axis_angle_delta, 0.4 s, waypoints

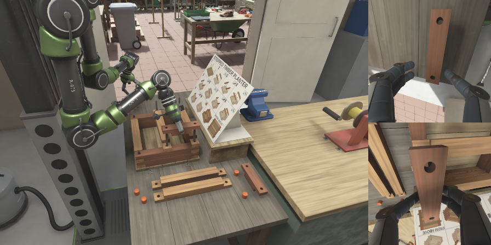R 417 -151 1025, 31 17 -94, -5 99 16, 32, tips 0 -25 144, 12 24 146, -12 24 146. L 245 476 897, 25 0 -97, -97 1 -25, 60, tips 0 39 146, 12 -38 147, -12 -38 147. Base. Camera 230 -921 1626, 21 78 -59, 97 -25 1

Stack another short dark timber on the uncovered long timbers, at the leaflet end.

right position: 0.0 -0.1 -1.2; gripper: 1.7; thumb: 0.0 3.2 -1.5; index: 0.0 -2.7 -1.1; middle: 0.0 -2.7 -1.1
left position: -0.2 -0.1 -2.7; rotation: 0.51 -0.43 0.75 0.7; gripper: 4.9; thumb: 0.0 -0.5 0.0; index: 0.0 0.5 0.0; middle: 0.0 0.5 0.0
